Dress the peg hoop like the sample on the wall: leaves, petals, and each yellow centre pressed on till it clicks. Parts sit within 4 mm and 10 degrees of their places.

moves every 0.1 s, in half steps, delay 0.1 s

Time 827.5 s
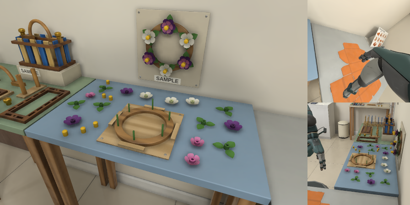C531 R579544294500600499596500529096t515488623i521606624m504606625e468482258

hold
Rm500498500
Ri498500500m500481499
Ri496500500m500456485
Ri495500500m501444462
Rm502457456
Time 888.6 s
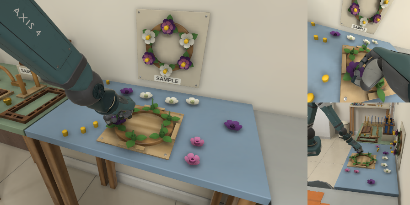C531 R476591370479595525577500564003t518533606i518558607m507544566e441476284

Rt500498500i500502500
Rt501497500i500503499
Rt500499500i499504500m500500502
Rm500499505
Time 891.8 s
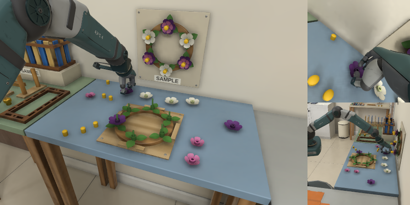C531 R476599433493600503538500593009t518530606i518564608m507544575e450507328

Rt500505500i500495500
hold
R500500500
Ri501495500
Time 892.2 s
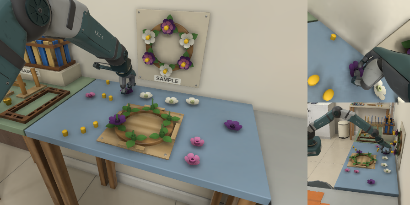C531 R476599433493600503538500593003t518534606i518560608m507544575e450507328

Rt500498499i500499499
Rt500500498i500497498m500500497
Rt500502498i500498498
Rt500503499i500497499m500500497
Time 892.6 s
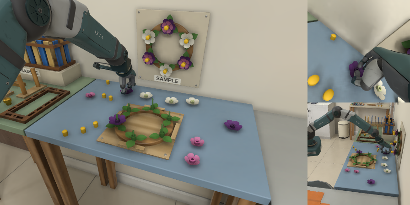C531 R476599433493600503538500593004t518533606i518559607m507544573e450507328

Rm500500497
Rm500500497
Rt501503499i501496499m500500497
R501498498m500500497
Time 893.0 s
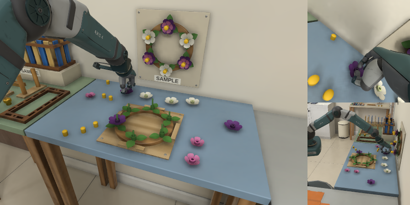C531 R476599433493600503538500593003t518533606i518559608m507544569e450507328

R508490490
R517480479500504500500t500504498m500500497
R538466455500508500500
R554460434500512500500
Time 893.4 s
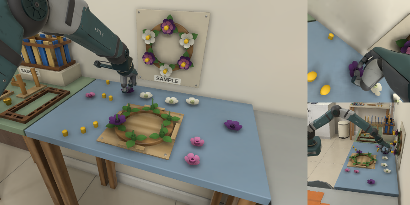C531 R479596430494600503540500592003t518533607i519558608m507544566e450505326

R565454421500514500500
R568452420500516500500
R569454418497516501500
R570460416497518501500
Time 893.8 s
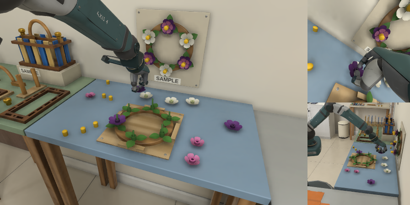C531 R492586414494600504549499587003t518533607i519559608m507544565e452494315

R571468417500518500500
R567478422500516500500
R551488439498512499500
R535496458498508499500
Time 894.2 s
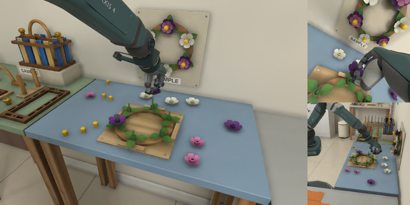C531 R506580398494600505560499580003t518533607i519559608m507544565e454487304

R520500478
hold
hold
hold
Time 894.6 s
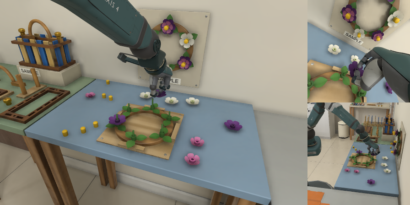C531 R509580394495600504562500579003t518533607i519559608m507544565e455486301

R484502502500498500500
R470506505500496500500
R472512504500496500500t500503499
R486520503
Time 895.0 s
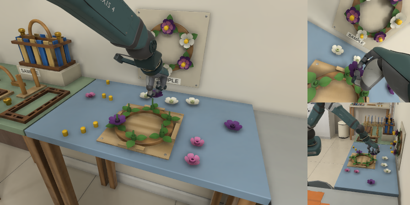C531 R505581394495600504560500580003t518533607i519559608m507544565e454485301

R495528502498496499500
R497534501497494497500i500497498
R500534500498492495500
R500532500498492495500
